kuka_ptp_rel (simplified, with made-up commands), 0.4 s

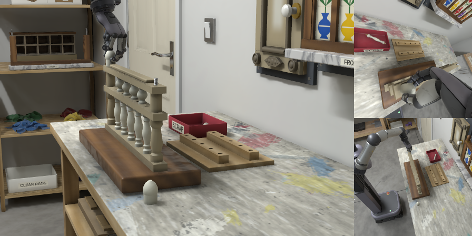R joints 139 -6 36 79 -40 -70 110, 515 33 238, -15 28 -95, 45 -84 -32, 21, tips 12 21 104, 20 54 105, 3 55 105, -8 36 47. Torso joints 827. Base. Camera 162 -1399 364, 35 92 -20, 94 -35 0

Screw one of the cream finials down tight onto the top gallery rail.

PTP_REL {A1 -1.92, A2 -3.64, A3 -3.30, A4 -6.18, A5 7.98, A6 -7.15, A7 17.39}
GRIP(6.1)
SET_thumb({thumb_x -0.1, thumb_y -4.1, thumb_z 1.9})
SET_index({index_x 0.5, index_y 2.2, index_z 0.9})
SET_middle({middle_x 0.5, middle_y 2.4, middle_z 0.9})
